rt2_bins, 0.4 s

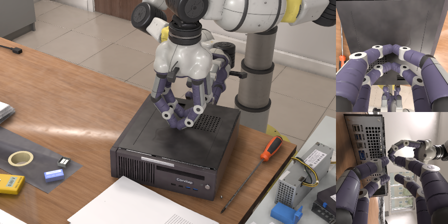R 762 182 110, 94 32 12, -11 -4 99, 14, tips 30 -20 234, 29 20 234, -29 20 234, -29 -19 234. L 944 243 132, 1 0 -100, 31 -95 0, 0, tips 30 11 233, 29 -8 233, -29 -10 233, -29 8 233. Camera 1924 924 930, -67 -50 -55, -61 79 2

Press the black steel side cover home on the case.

0 129 129 129 128 128 128 237 128 128 128 128 128 128 128 128 128 128 128 128 128 128 128 128 128 128 255 128 129 129 128 127 129 128 127 129 128 128 128
